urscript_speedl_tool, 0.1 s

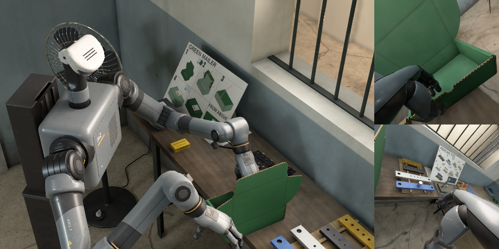R 74 1185 1011, 0 100 0, 98 0 -22, 96, tips 17 -13 122, 29 106 123, 6 107 125, -18 107 121. L 191 1347 1387, -2 100 0, -45 -1 89, 26, tips 17 -25 123, 25 -68 125, 6 -68 124, -14 -68 121. Base. Camera 1414, -1 61 80, 100 1 0

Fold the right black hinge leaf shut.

speedl(in_tool([0.000, 0.000, 0.000, 0.00, 0.00, 0.00]), a=5) # right
rq_move(0) # right
set_thumb([0.000, 0.000, 0.000]) # right
set_index([0.000, 0.000, 0.000]) # right
set_middle([0.000, 0.000, 0.000]) # right
set_ring([0.000, 0.000, 0.000]) # right
speedl(in_tool([-0.017, 0.002, -0.153, 0.01, 0.00, -0.31]), a=5) # left
rq_move(184) # left
set_thumb([0.001, 0.009, 0.005]) # left
set_index([0.004, -0.009, 0.002]) # left
set_middle([0.000, -0.020, 0.003]) # left
set_ring([0.002, -0.015, 0.000]) # left
set_base([0.000, 0.000, 0.00])
